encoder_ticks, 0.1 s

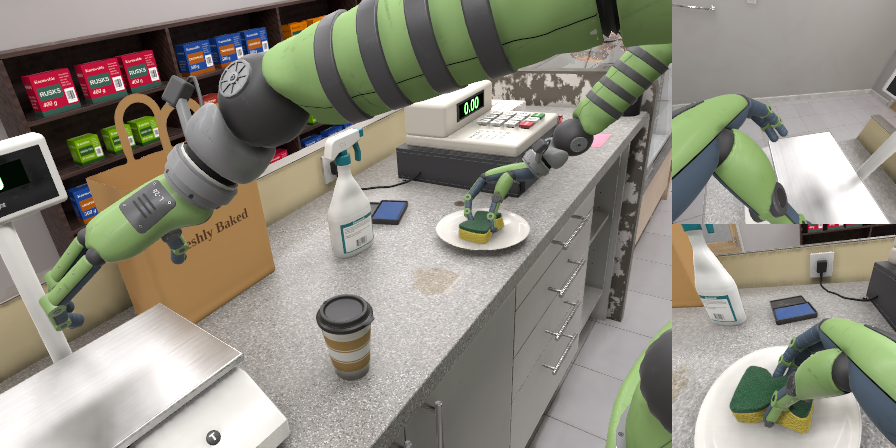R joints 26 20 23 131 -57 -14 56, 559 -144 31, 3 60 -80, 100 2 5, 37, tips 16 15 146, 24 66 144, 6 68 145. L joints 41 -13 15 109 -59 37 111, 502 609 301, 60 5 -80, 8 -100 0, 106, tips 15 19 143, 23 -102 144, 6 -101 144. Torso joints 428. Camera 6 724 558, 70 -57 -44, -67 -73 -13
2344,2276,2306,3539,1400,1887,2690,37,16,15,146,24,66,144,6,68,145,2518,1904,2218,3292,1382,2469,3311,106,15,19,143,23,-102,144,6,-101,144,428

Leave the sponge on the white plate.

2343,2276,2304,3539,1402,1888,2689,31,15,17,146,23,66,144,6,66,144,2518,1903,2218,3292,1382,2469,3310,106,15,20,143,23,-102,144,6,-101,144,428
